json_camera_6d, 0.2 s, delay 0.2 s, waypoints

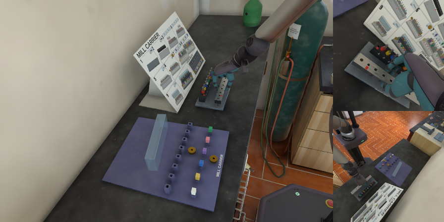R 241 -103 983, 16 67 73, -92 -17 35, 20, tips 15 29 124, 23 64 126, 6 64 125, -10 43 56, -22 42 50. Base. Camera 673, -13 -72 -68
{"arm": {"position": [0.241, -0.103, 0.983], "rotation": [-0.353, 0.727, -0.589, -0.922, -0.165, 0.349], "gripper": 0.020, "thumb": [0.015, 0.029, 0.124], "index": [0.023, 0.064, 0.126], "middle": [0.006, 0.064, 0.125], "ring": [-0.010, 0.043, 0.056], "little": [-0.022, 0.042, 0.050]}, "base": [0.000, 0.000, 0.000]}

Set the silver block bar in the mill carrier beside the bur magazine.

{"arm": {"position": [0.241, -0.099, 0.986], "rotation": [-0.360, 0.729, -0.582, -0.918, -0.168, 0.359], "gripper": 0.005, "thumb": [0.019, 0.063, 0.109], "index": [0.021, 0.045, 0.119], "middle": [0.005, 0.049, 0.118], "ring": [-0.010, 0.041, 0.057], "little": [-0.021, 0.042, 0.050]}, "base": [-0.001, 0.000, 0.000]}
